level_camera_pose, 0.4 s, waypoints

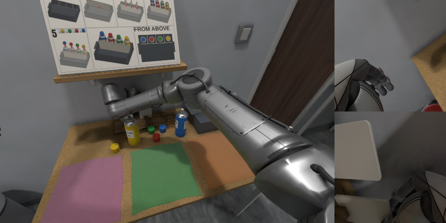R -118 435 620, 71 67 20, -27 -1 96, 0, tips 17 41 133, 26 56 136, 7 56 136, -11 52 132. L -494 296 229, -12 99 -6, 40 -1 -92, 69, tips 12 -8 134, 25 -93 135, 6 -93 135, -11 -94 131. Base. Head -15 38. Camera 544, 0 62 79, 100 0 0
R471609405571567520473499596000t500500500i500500500m500500500r500500500 L376574307488599494540499408069t500500500i500500500m500500500r500500500 B500500500 E500500

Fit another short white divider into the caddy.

R471606405572566520473500596001t504533483i494480490m499488494r500501500
